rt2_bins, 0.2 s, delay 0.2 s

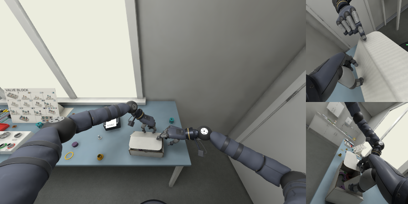R 429 -101 167, 13 53 -84, 22 81 54, 43, tips 15 7 125, 15 86 125, 6 43 75, -10 40 66, -22 39 60. L 527 -23 124, -7 4 -100, 15 99 3, 26, tips 14 -19 124, 15 -75 125, 6 -44 74, -10 -40 66, -21 -39 60. Base. Camera 134 -9 721, 76 -8 -65, -10 -99 0

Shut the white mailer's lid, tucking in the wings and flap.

0 122 134 135 102 129 132 140 128 128 128 128 128 128 128 128 128 128 128 128 128 128 128 128 128 128 128 128 128 201 128 124 128 128 132 128 128 128 128 128 128 128 128 128 127 128 128 128
